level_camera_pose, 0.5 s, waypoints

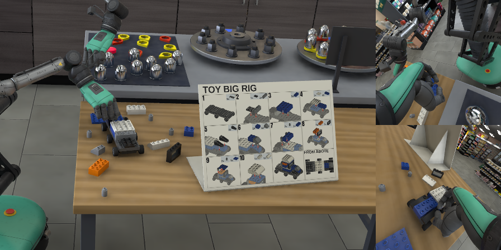R -171 916 1770, 22 97 7, 74 -12 -67, 0, tips 18 36 106, 19 55 108, 6 43 70, -10 41 62, -21 40 56. L -255 848 2020, -1 100 1, 52 -1 85, 5, tips 18 -32 106, 18 -61 108, 7 -43 74, -10 -41 66, -22 -39 60. Base. Camera 969, 4 46 89, 100 -8 0
R457729693522597507574488433000t500500500i500500500m500500500r500500500l500500500 L436712755499600501552499585005t500500500i500500500m500500500r500500500l500500500 B500500500

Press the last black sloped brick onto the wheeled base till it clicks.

R458730693522597507574488433000t500502499i500497498 Li500501500r500500499l500500499
